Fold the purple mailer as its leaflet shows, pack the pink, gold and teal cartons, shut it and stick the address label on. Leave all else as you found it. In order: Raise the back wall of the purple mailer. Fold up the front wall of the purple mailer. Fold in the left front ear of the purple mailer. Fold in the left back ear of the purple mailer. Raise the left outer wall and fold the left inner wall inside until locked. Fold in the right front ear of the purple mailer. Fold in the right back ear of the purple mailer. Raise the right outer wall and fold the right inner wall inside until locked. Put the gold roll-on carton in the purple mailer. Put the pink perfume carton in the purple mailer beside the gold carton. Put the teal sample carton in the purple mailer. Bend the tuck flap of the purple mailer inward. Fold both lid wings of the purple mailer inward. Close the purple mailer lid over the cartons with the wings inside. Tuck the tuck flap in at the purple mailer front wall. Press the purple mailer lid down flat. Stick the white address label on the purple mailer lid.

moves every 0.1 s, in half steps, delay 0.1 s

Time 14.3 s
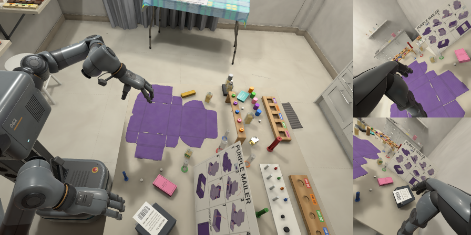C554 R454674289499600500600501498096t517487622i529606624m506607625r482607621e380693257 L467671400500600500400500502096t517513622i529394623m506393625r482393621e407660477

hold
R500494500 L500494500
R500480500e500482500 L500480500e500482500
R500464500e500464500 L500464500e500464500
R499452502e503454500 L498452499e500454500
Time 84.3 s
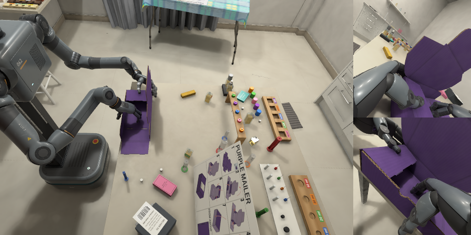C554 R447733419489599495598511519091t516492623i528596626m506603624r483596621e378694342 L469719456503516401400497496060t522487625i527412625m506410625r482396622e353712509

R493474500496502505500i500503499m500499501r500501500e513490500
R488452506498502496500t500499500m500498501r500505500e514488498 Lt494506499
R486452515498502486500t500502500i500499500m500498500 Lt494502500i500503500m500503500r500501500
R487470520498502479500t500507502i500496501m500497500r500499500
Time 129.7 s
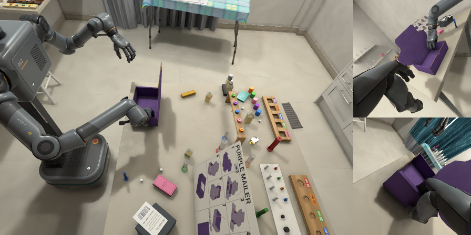C554 R475731409522597500500501600010t517538620i525565624m506564624r486565620e392680340 L435695500514599490416517552062t517492624i527414625m506413625r484413621e338703532

R498496499500500463500t500492503i500501501m500501501r500501500
R497494500499500457500t500488503i500504501m500505501r500505501
R499494502501500456500t500493502i500500501m500502501r500501501
R500496500501500456500t500492501i500503500m500504500r500504500
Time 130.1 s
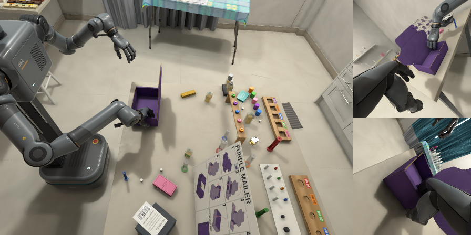C554 R476730408546589500500501600023t516529622i526569625m506568624r486568621e384683334 L435695500514599490416517552062t517492624i527414625m506413625r484413621e338703532

R500498500501500456500t500498501i500499500m500499500r500499500
R502498501501498461500t500496500i500503500m500503500r500503500
R500498503501498471500
R500502500502500481500
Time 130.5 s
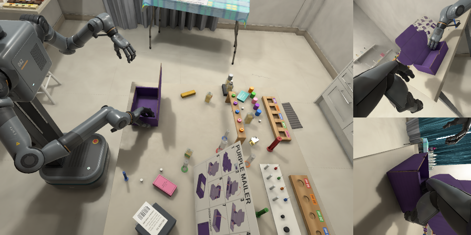C554 R477729408569573500500500600030t516523624i526570625m506570624r485570621e374689331 L435695500514599490416517552062t517492624i527414625m506413625r484413621e338703532

R500510500500500490500
R501516498499500494500r500501500
R501524498
R500524500500500497500
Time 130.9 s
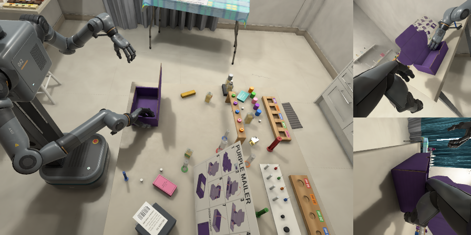C554 R477729409577564501499500600035t516521623i526573625m506573625r485573621e371692332 L435695500514599490416517552062t517492624i527414625m506413625r484413621e338703532

R501526498
R501528498500500497500
R501526496
hold
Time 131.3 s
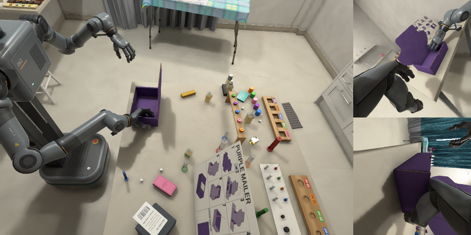C554 R477731409578563501499499600035t516521623i526573625m506573625r485573621e371692333 L435695500514599490416517552062t517492624i527414625m506413625r484413621e338702532

hold
hold
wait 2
L506500499
hold
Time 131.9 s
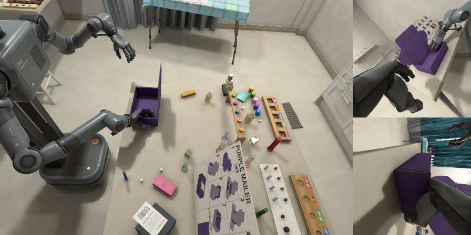C554 R477731409577564501499499600035t516521623i526573625m506573625r485573621e371692333 L435695500514599490416517552062t517492624i527414625m506413625r484413621e338703532

L506502499
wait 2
R502530494
R502536494
R502536494
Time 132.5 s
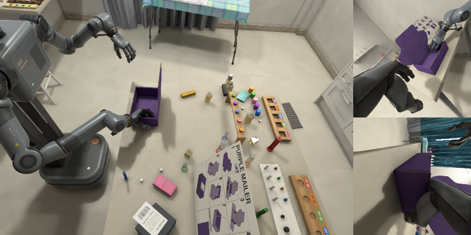C554 R477731409577563501499499600035t516521623i526573625m506573625r485573621e371692333 L435695500514599490416517552062t517492624i527414625m506413625r484413621e338702532

R502536494
hold
hold
hold
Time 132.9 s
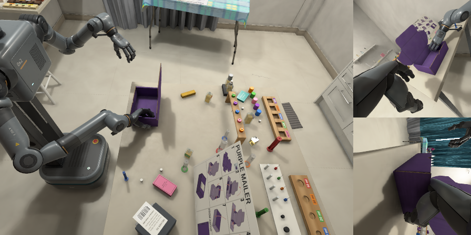C554 R477732410576564502499499600035t516521623i526573625m506573625r485573621e372692333 L435695500514599490416517552062t517492624i527414625m506413625r484413621e338702532

R503528492496502492500 L518502503500506503500
R504520495 L532504511502516504500t500499500i500501500m500502500r500502500
R504508498498502493500 L555508523501528508500t500496500m500501500
R503492500500502497500 L573510532503536512500t501488500i500505500m500503500r500504500
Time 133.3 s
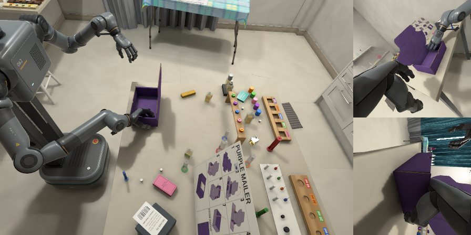C554 R477732409576565500500500600035t516521623i526573625m506573625r485573621e372692333 L439695502511599490421515559061t517492624i527414625m506414625r484414621e342701534

R502472504499504504500 L592510541505538514500t500498500i500503500
R495454506499504514500 L601510545506534512500t500491499i500506499m500504499r500503500
R485444504500502527500 L601510548507524510500t500503500i500501500m500502500
R480442500501500538500t500499500i500501500m500501500 L601512548510512507500t500494500i500503500m500502500r500503500
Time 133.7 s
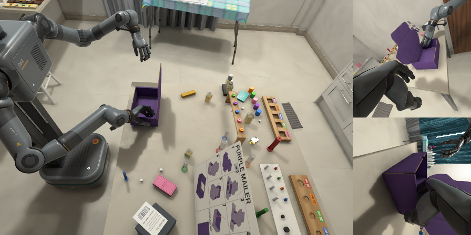C554 R476725410570571498503500600035t516521623i526573625m506573625r485573621e373691333 L459698510499600492438505578049t517484623i527419625m506418624r484418621e364691538

R476444492499500544500e540454493 L595512546510500500500t500503500i500501500m500502500
R474446481498502546500t500497500i500502500m500502500r500502500e533456492 L585512540510492497500t500501500
R474454461499504539500i500502500m500502500r500503500 L563510529508488496500m500502500
R477464438498508533500t500497500i500502500m500502500 L540508520506490495500
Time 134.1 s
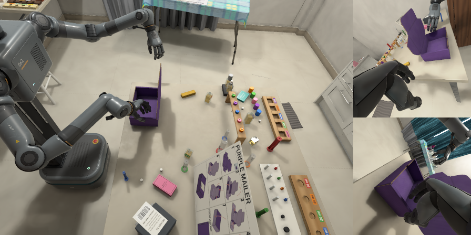C554 R470714407545589497504501600038t516520623i526574625m506574625r485574621e381681330 L478700520497600498438499579048t517485624i526421625m506420624r484420621e382679534

R480474416497510528500t500495501i500504500m500504500r500504500 L518504509504494495500
R488480406496512522500t500498501i500502500m500502500r500502500 L504502501
R501482408497514520500t500494500i501506500m500506500r499506500
R512482417499514522500t501499500i500502500m500502500r500502500
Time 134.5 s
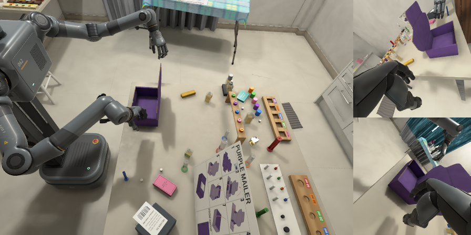C554 R466709389528596493511504599045t516516624i526577625m506578625r485578621e379674324 L482700521499600500435499576048t517485624i526421625m506421624r484420621e385677533

R527482430502514521500t501494500i501506500m500506500r499506500
R539482441503514520500t500498500i500501500m500501500r500501500
R552480457504514518500t500493500i501506500m500506500r499506500
R563480469505514516500t500498500i500502500m500502500r500502500
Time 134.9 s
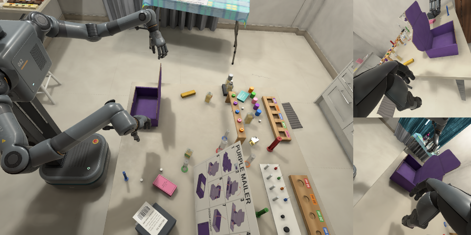C554 R471705376514599492519505598054t517512624i527582625m506582625r484583621e382669323 L482700521499600500435499576048t517485624i526421625m506421624r484420621e385677533

R569482481508512513500t500493500i501507500m500507500r499507500
R569486491509510512500t500498500i500503500m500503500r500502500
R554490498507508508500t500493500i501507500m500507500r499507500
R534492501504506505500t500494500i501505500m500506500
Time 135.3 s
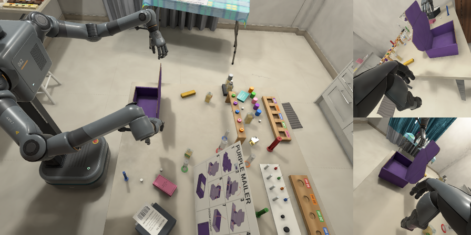C554 R486702372501600498528501596065t517506624i527588625m506588625r484588621e394665333 L482701521499600500435499576048t517485624i526421625m506421624r484420621e385677533

R516496499m500505500r500505500
hold
hold
hold
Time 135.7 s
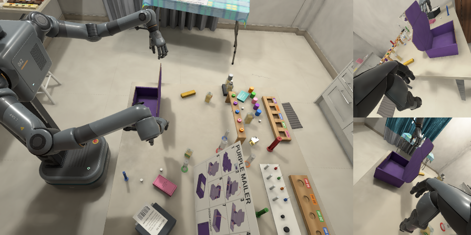C554 R489701372499600499530501595076t517500624i528592625m506593625r483593621e398663337 L482701521499600500435499576048t517485624i526421625m506421624r484420621e385677533

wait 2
R498498499 L497500500
hold
L497498500
hold
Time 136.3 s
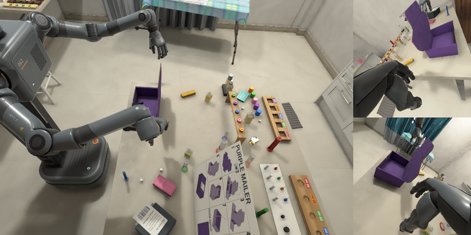C554 R489701372500600499530501595076t517500624i528592625m506593625r483593621e398663337 L482701521499600500435499576048t517485624i526421625m506421624r484420621e384677533

hold
hold
B504500496
B514500484
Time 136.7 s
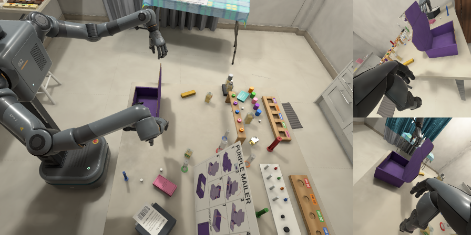C554 R489701372500600499530501595076t517500624i528592625m506593625r483593621e398663337 L482700521499600500435499576048t517486624i526421625m506421624r484420621e384677533

B528499467
R508506493 L509506494 B540498451
B548497443
B551497442
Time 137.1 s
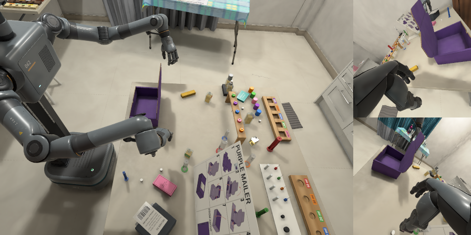C554 R494700353500600499540501592076t517500624i528592625m506593625r483593621e400663330 L503701503499600500444500583048t517486624i526421625m506421624r484420621e403677527

L500498497 B549498447
R494496501501500498500 B540498456
R495494504 B528499469
R495494504 L494496505 B513500485
